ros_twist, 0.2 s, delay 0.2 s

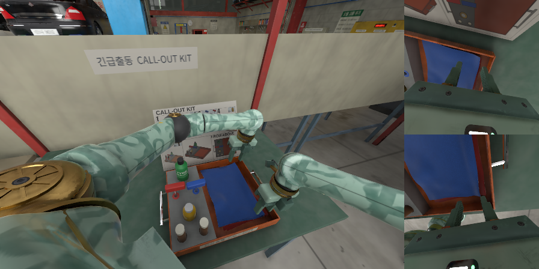R 440 28 71, -14 8 -99, 80 -58 -16, 41. L 575 213 78, -13 9 -99, 79 -59 -16, 44. Base. Head 40 38. Camera 144 55 559, 60 51 -62, 64 -77 0

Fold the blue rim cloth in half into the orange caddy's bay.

right_twist: {linear: {x: -0.046, y: 0.032, z: 0.250}, angular: {x: -0.16, y: -0.20, z: -0.01}}
right_gripper: {position: 0.050}
left_twist: {linear: {x: -0.046, y: 0.034, z: 0.240}, angular: {x: -0.17, y: -0.22, z: 0.00}}
left_gripper: {position: 0.050}
cmd_vel: {linear: {x: 0.000, y: 0.000}, angular: {z: 0.00}}
head: {pan: 0.00, tilt: 0.00}
